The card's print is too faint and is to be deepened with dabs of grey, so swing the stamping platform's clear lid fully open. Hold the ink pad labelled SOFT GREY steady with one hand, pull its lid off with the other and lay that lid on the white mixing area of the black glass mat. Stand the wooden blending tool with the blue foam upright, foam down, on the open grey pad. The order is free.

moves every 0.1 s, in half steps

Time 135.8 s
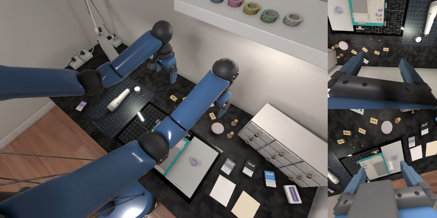C561 R538653339500600500569500427094e481616286 L490649382500600500432500573094e421614348

R500500500500500500482 L500500500500500500482
R503506493502500499500 L501506487497494499500
R508514483504500495500 L505514471494486499500
R512522475507498493500 L507524452493478500500
R515526471507498493500 L510530438490470499500
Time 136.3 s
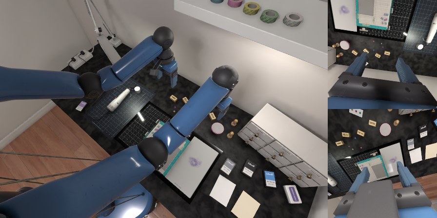C561 R540657335504600504569500428076e480620283 L491653375500600496423503563076e421616346

R517530465507498493500 L509534430489466498500
R520534461511498491500 L510536428487466499500
R520538461512498490500 L511538430488466500500
R520538461511498491500 L510536431488466500500
R521538460511498491500 L511536430487466499500
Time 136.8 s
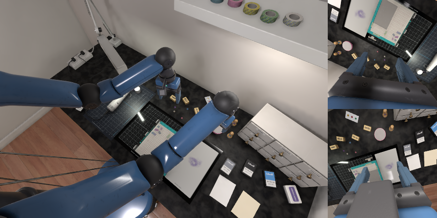C561 R545667325512598514571501429076e477630272 L494663355504599485406509534076e419622338

R521538460509498489500 L513536432487466499500
R521538460509498489500 L513534432489466498500
R521538460512498490500 L511534430489466498500
R521536460512498490500 L510536431487464499500
R520538458509498489500 L511536430487464499500
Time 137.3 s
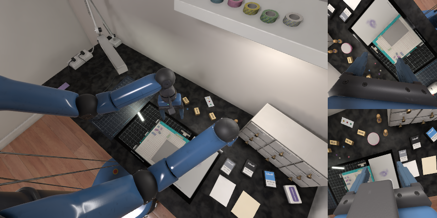C561 R551678313521595524572501431076e471638261 L497674336512597477401512500076e415629331

R521538460509498489500 L513536432487466499500
R521538460511498488500 L513536432489466498500
R521536460512498490500 L511536433489466498500
R521536460511498491500 L512534435487466499500
R520538461509498489500 L514534434487466499500
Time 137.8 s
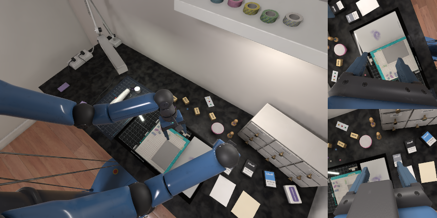C561 R558688302530589534574501432076e467643252 L501684317521593471406511467076e410634323

R520536461509498489500 L513536432487466499500
R520536458511498491500 L511536433487466499500
R520536458512498490500 L514534434489466498500
R520538461511498488500 L514534434489466498500
R520536461509498489500 L514536434489464498500
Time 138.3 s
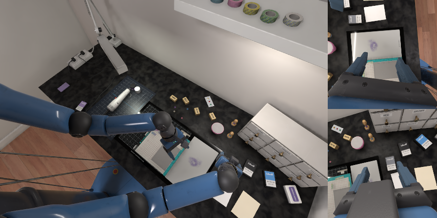C561 R563698292537582543575501434076e464646246 L504693301531590470420507440076e406637316

R519532463509498492500 L512536435487466499500
R515526468507500493500 L511534437487468499500
R514522474507500493500 L510528446490472499500
R510520479506498494500 L507522457492476498500
R507512486504498495500 L504514473494484499500
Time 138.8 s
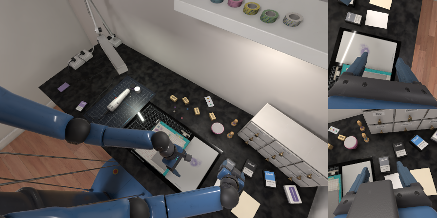C561 R567705283542576550576500435076e464646242 L508702284541587471442500418076e405638309

R503504493 L500506488
hold
hold
hold
R500500500
L500500500
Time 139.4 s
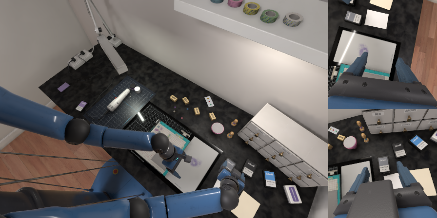C561 R567706283543575550576500435076e465646241 L508702283541587471443500418076e405638309

R500508500e500510500 L500508500e500510500
R500522500e500524500 L500522500e500524500
R500536500e500536500 L500536500e500536500
R500546500e500540500 L500546500e500540500
R500552500e503540501 L500552500e502540499
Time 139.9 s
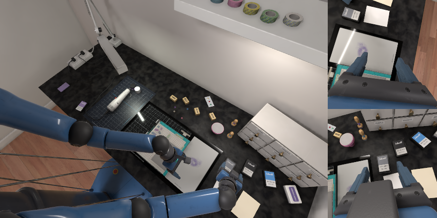C561 R567713283543575550576500435076e465653241 L508710283541587471443500418076e405645309

R500546500e500540500 L500546500e500540500
R500538500e500542500 L500540500e500542500
R499538498e500542500 L500538500e500542500
R497542499e500542500 L500542500e500542500
R498540501e500542500 L500540500e497542499
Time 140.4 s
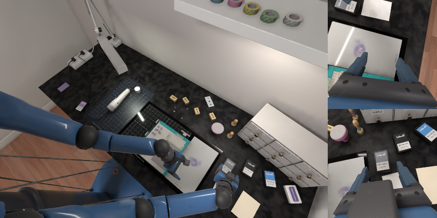C561 R567726283543575550576500435076e465664241 L508722283541587471443500418076e406656309

R500540500e500542500 L500540500e497542499
R500540500e500542500 L500538500e497542499
R500532500e497542499 L500530500e496544501
R500516500e497530499 L499516498e496532501
L497506499
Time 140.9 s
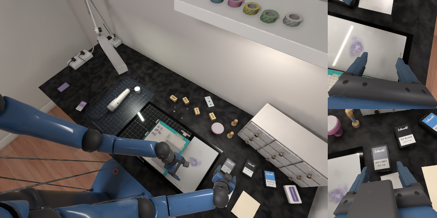C561 R567735283543576550576500435076e465675241 L508731283541587471443500418076e405667309

hold
hold
hold
hold
R500512507
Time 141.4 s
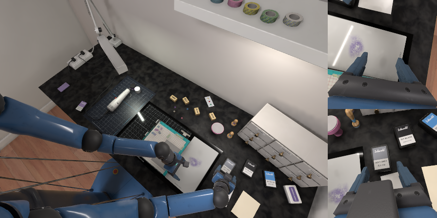C561 R567735283543575550576500435076e465675241 L508731283541587471443500418076e405667309

R500524512
R503530512
R507530510
R504524507
R503516505
